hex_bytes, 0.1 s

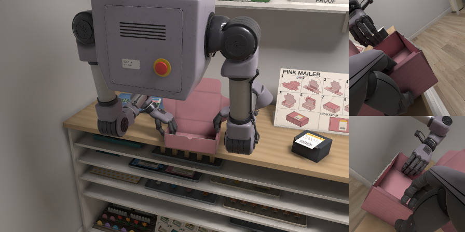R 221 647 1173, -19 98 3, -94 -19 28, 29, tips 15 25 124, 22 68 125, 5 69 125, -13 69 121, -33 70 109. L -27 709 1225, 17 98 -11, -92 20 33, 4, tips 17 -45 120, 22 -64 125, 5 -63 125, -12 -62 121, -31 -62 110. Base. Camera 1593, 0 44 90, 100 -1 0

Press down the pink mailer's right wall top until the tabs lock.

800800800800800800AA9800800800800800800800800800800800800800800800800800800800800800F5D800800800800800800800800800800800800800800800800800800
